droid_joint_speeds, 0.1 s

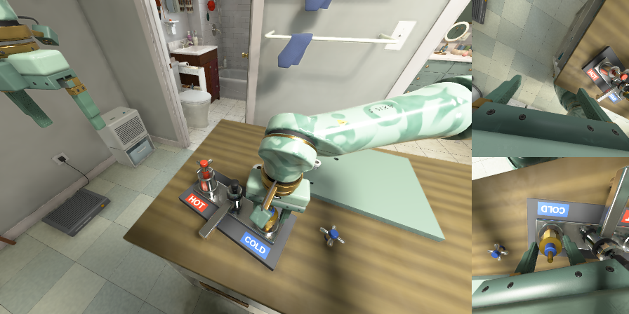R joints 119 23 -104 124 -106 91 -97, 365 -58 89, -1 -1 -100, 22 98 -1, 49. L joints 150 64 -115 103 164 -134 87, 436 368 273, 0 0 -100, 0 -100 0, 110. Torso joints 261. Base. Camera 181 7 441, 73 6 -69, 8 -100 0

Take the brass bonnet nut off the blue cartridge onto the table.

[-0.14, 0.00, 0.14, 0.00, -0.15, 0.23, 2.06, 0.55, 0.00, 0.02, 0.00, 0.03, -0.01, 0.01, 0.01, 0.00, 0.005, 0.000, 0.000, 0.00]
